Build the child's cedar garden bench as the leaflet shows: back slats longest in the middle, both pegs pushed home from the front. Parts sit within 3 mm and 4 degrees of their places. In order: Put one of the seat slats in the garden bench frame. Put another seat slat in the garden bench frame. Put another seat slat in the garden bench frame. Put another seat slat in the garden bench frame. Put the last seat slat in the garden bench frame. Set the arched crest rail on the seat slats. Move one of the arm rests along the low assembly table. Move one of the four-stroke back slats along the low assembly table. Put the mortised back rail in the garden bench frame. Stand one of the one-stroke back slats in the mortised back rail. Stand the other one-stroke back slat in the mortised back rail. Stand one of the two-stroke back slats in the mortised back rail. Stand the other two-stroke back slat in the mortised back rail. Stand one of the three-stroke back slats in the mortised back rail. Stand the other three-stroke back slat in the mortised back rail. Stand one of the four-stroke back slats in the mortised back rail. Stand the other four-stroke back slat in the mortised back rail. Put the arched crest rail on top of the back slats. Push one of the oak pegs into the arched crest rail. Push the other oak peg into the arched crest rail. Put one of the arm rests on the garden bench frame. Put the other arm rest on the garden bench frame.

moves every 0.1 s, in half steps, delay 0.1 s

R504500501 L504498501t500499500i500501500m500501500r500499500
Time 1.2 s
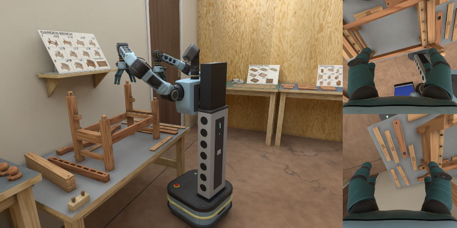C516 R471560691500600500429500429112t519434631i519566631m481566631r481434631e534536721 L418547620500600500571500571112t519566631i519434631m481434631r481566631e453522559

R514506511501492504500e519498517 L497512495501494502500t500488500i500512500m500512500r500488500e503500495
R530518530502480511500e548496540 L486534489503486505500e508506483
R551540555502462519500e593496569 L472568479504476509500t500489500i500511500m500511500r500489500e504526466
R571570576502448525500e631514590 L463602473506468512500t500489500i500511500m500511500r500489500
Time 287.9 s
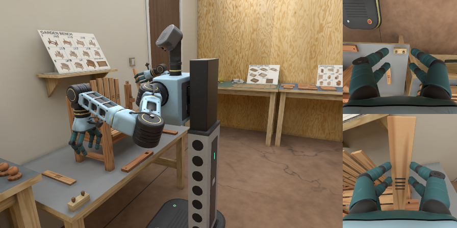C516 R433551665415539536547523585033t519477630i519526631m481526631r481476631e517594631 L409591442500600500454500411044t518530631i519470631m481470631r481530631e473562409

B504568473
B504564474
B504560475
B504556477
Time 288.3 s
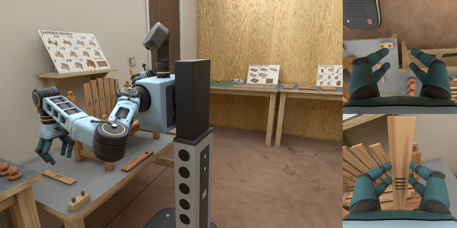C516 R429551647418539543553523581033t519477630i519526631m481526631r481476631e511594607 L388591426500600500447500415044t518530631i519470631m481470631r481530631e450562389

B503552479
B502547481
B502541483
B502535486
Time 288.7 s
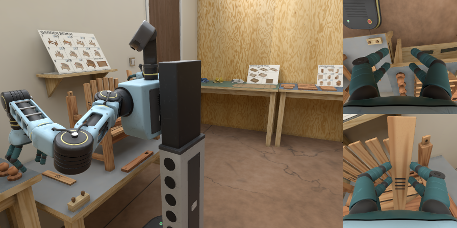C516 R426551634421539548558523578033t519477630i519526631m481526631r481476631e504594588 L371591415500600500442500419044t518530631i519470631m481470631r481530631e430562374

R503500503 B502529488
B501523491
B501517493
B500510496
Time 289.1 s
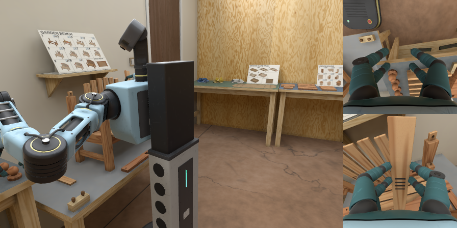C516 R424551627423539550561523576033t519477630i519526631m481526631r481476631e500594578 L362591410500600500439500421044t518530631i519470631m481470631r481530631e419562367

hold
hold
hold
hold
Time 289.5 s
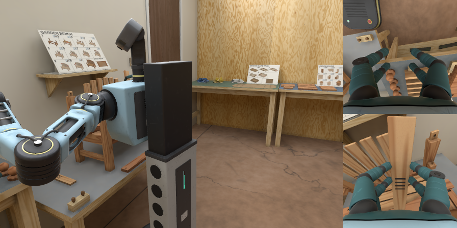C516 R423550624423539551562523575033t519477630i519526631m481526631r481476631e500594576 L359591409500600500438500421044t518530631i519470631m481470631r481530631e416562365

hold
hold
hold
hold
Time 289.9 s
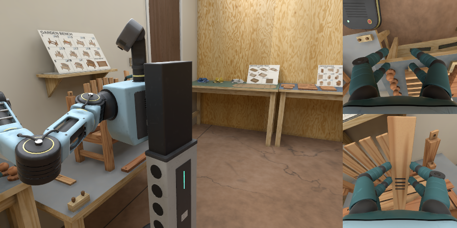C516 R423551624423539551562523575033t519477630i519526631m481526631r481476631e500594576 L359591409500600500438500421044t518530631i519470631m481470631r481530631e416562365

R487504522510494494500
R471510547521486490500
R457518580535480498500
R455528607545478508500
R458538620549482526500
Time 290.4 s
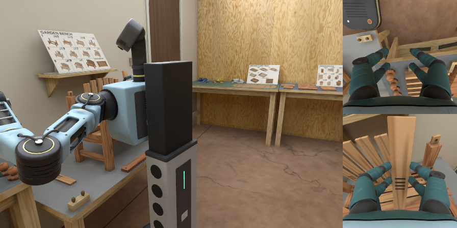C516 R419552630422538550558515580033t519477630i519526631m481526631r481476631e499593577 L359591409500600500438500421044t518530631i519470631m481470631r481530631e416562365

R464544621549486536500
R462548610542492539500
R456548594534498532500
R452544573522500521500
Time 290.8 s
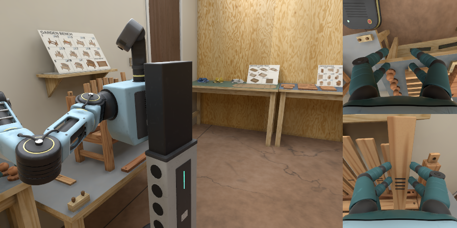C516 R412557648413514547548501588033t519477630i519526631m481526631r481476631e498596574 L359591409500600500438500421044t518530631i519470631m481470631r481530631e417562365

R451538552511502513500
R466524531
hold
hold
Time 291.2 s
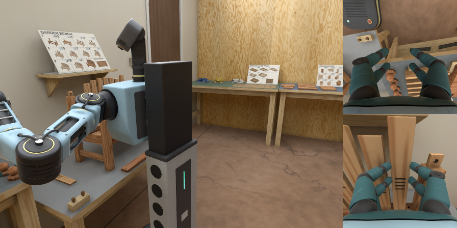C516 R404563658412501547547498588033t519477630i519526631m481526631r481476631e492596574 L359591409500600500438500421044t518530631i519470631m481470631r481530631e417562365

R500500502
hold
hold
R502500500502500500500
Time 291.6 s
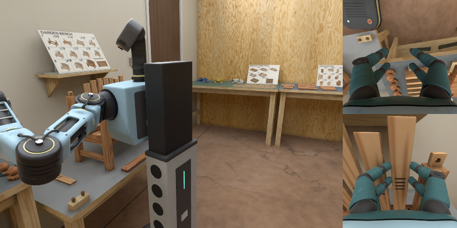C516 R403564658412501548548498588033t519477630i519526631m481526631r481476631e491595574 L359591409500600500438500421044t518530631i519470631m481470631r481530631e417562365

R502500499t499520493i501466484m501470487r501530486
R502504499i501466484m501470487r501530486
R502506499i501466485m501470487r501530487
R502510500i501467485m501470487r501530487
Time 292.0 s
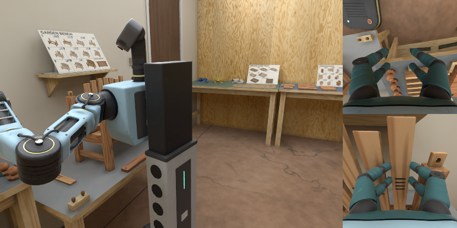C516 R403564658412500548548497588033t518477630i519526631m481526631r481476631e491596574 L359591409500600500438500421044t518530631i519470631m481470631r481530631e417562365

R502512500
R502512500
R502512499
R502512499
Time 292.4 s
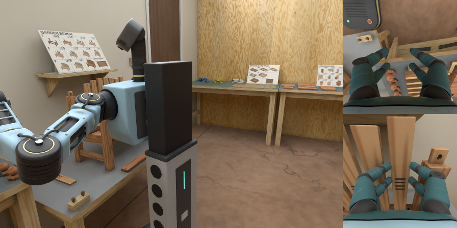C516 R403566659412500548548497588033t518477630i519526631m481526631r481476631e491596574 L359591409500600500438500421044t518530631i519470631m481470631r481530631e417562365

R502514499
R502514499
R502516500500498500500
R502514500
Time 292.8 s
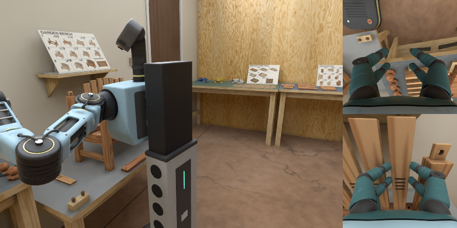C516 R403568658412500548548497588033t518477630i519526631m481525631r481476631e491597573 L359591409500600500438500421044t518530631i519470631m481470631r481530631e417562365

R502514500
R502514499
R502514499
R502514500
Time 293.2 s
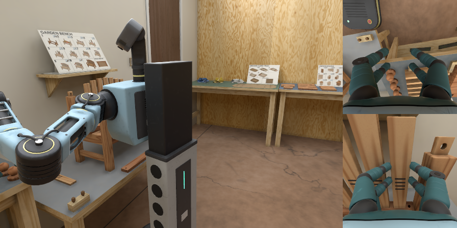C516 R403570659412500547547498588033t518477630i519526631m481526631r481476631e491597573 L359591409500600500438500421044t518530631i519470631m481470631r481530631e417562365

R502514500
R502512500
hold
R502504499
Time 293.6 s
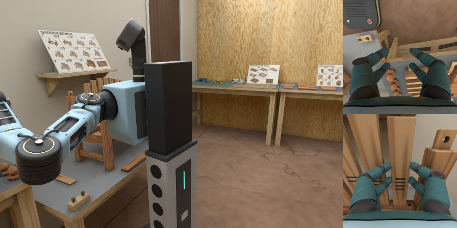C516 R403573659412500547547498588033t518477630i519526631m481525631r481476631e491598572 L359591409500600500438500421044t518530631i519470631m481470631r481530631e417562365

hold
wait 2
R502502500t500515495i501474490m501477492r501524491 Lt500506500i500494500m500494500r500506500
Rt500505499i500491498m500492498r500508498
Rt500499500i500501500m500501500r500499500 Li500495500
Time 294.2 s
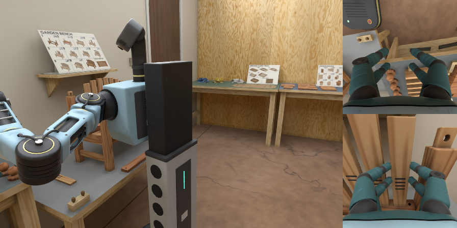C516 R403573658412500547547497588034t518477630i519526631m481526631r481476631e491598572 L359591409500600500438500421046t518531631i519469631m481469631r481530631e417562365

Rt500497500i500503500m500503500r500497500
Rt500496500i500503500m500504500r500496500
hold
Rm500501500
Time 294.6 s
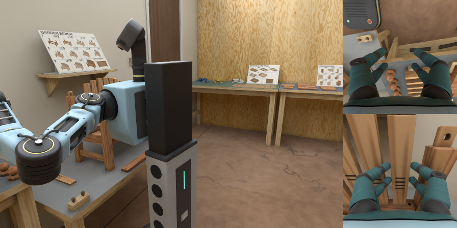C516 R403574659412500547547497588040t518473631i519530631m481529631r481473631e491598572 L359591409500600500438500421055t518535631i519465631m481465631r481535631e416562365

Ri500500499
R505498497i500499500 L501498504
R521498488 L494490527e473476500
R542498479 L486482558e446450502
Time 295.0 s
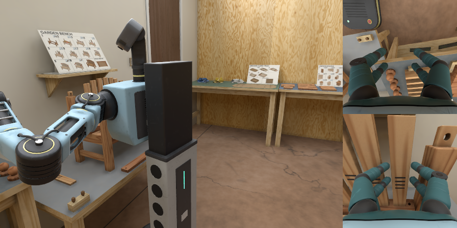C516 R403574659412500547547497588042t518472631i519530631m481530631r481471631e491598572 L359591409500600500438500421055t518535630i519464631m481464631r481535631e416562365

R563500465502500499500t500499500 L475482599e409424510
R576504454503500497500i500501500 L467490632e377426525
R591512435509498488500r500499500 L462500655
R602522415516496475500t501499500 L462506666502500500500
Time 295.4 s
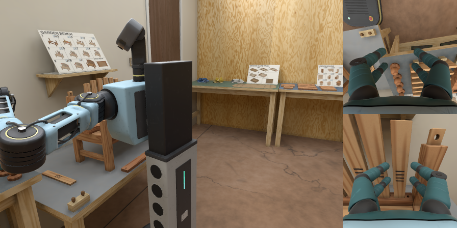C516 R411574654412501548548496588042t518471631i519529631m481530631r481471631e498601568 L356588420500600499439499421055t518535630i519464631m481464631r481535631e405552366

R606534397524492460500 L461512669
R605544385531488448500 L463518670
R607550385534484440500 L465528668501498502500
R614554389535478436500 L467542667
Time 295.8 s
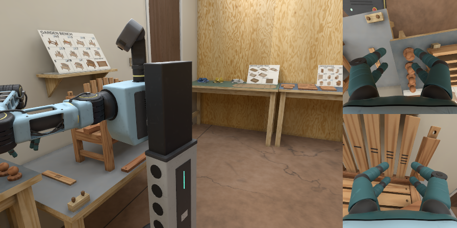C516 R427579640412511546544480588044t519470631i519530631m481530631r481470631e516605559 L350590446501600499439499421055t518535630i519464631m481464631r481535631e381547378

R622558399532472433500 L476562657503498503500
R630560407530468433500 L483586644503498503500e422510615
R633562414526464434500 L494612624
R632564418522462433500 L500630607503496503500
